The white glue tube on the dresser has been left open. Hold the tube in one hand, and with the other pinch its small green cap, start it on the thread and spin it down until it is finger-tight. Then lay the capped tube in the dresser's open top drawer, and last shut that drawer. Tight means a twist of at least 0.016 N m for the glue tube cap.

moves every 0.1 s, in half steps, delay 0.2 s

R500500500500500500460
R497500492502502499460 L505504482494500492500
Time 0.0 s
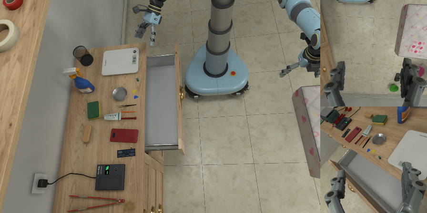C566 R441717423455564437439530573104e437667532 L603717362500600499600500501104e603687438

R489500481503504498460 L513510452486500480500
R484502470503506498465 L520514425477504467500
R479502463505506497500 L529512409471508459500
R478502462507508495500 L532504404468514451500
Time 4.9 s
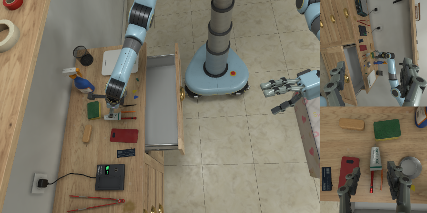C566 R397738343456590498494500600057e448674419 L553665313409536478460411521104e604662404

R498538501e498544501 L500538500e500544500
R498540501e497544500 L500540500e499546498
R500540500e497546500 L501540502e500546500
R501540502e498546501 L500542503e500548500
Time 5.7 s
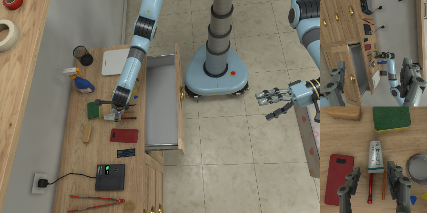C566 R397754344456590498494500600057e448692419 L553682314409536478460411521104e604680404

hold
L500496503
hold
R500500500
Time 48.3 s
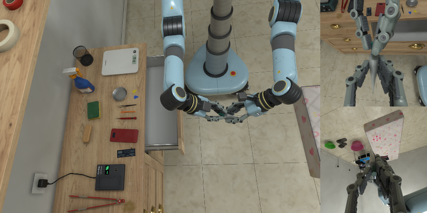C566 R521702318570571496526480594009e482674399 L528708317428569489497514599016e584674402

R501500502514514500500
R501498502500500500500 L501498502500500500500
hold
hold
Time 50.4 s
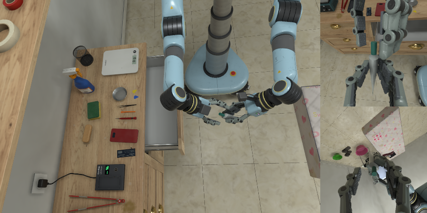C566 R521702318570572497542463583057e482673399 L529708317428569489497513599016e584674402

R497496502
R480478502
R462460505496496501500
R460450513482486505500 L498498501
R470458524469476512500 L498498501502498499500
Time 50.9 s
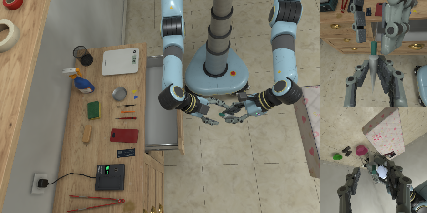C566 R518698319569572496542464583057e480672399 L529708317428569489497513599016e584674402

R484468529462470515500 L500494503510492500500
R491474529460468516500 L500488507520484501500
R495478528457466516500 L499484508527476500500
R496478525456468514500 L497482510533472501500
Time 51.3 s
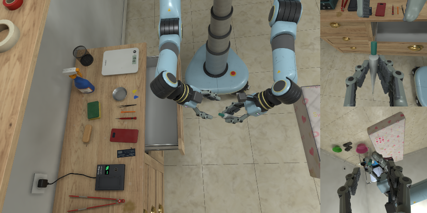C566 R513691323564576490527489596057e478679401 L528708318429570490492506599016e584673402

R496478525454470511500 L497482510537470501500
R496476525454470511500 L498480511538468502500
R494476526454470511500 L498480511539468500500
R496476525455470512500 L496480512540468501500
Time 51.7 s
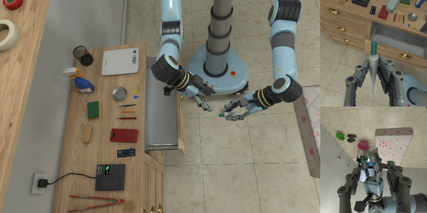C566 R512686328560577479506523597057e478687406 L528704320430571493472482594016e583672402

R498482526454470515500 L495478511540468501500
R505488524457470518500 L496480512540466501500
R511496522461468520500 L498478511539466500500
R513502518462466522500 L498480511539468500500
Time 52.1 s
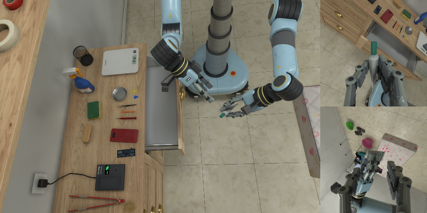C566 R512682334558574465479554581057e478694410 L527700322431572497449455573016e583669401

R516508516463466524500 L497478510538468502500
R517508517463466524500 L495480511538468502500
R518508519463466524500 L498480511537468501500
R518506519461466520500 L498480511537470501500
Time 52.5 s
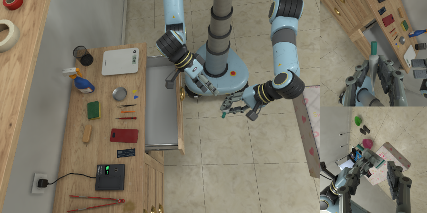C566 R514684337555573460455566560057e483699414 L526696324431572501438439549016e583667400

R517506517459468519500 L497482510533474501500
R516506516460470516500 L497486507527478500500
R515504514466472514500 L497488507520482501500
R514504512469474512500 L499490506516486501500
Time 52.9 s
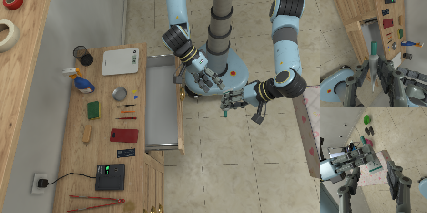C566 R518685340555568452436571528057e487705419 L526693325430571505431431522016e583665400

R511504509475480510500 L498494504510492500500
R509502509482486505500
R503500505491492504500
L501500502
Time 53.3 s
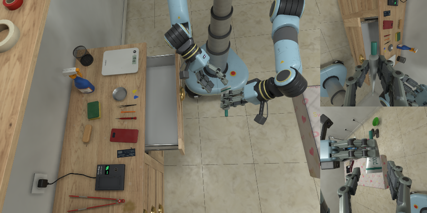C566 R520686342558563449428570505057e488709423 L525692326430571505430429511016e582665400

hold
hold
R501498502
R504502499
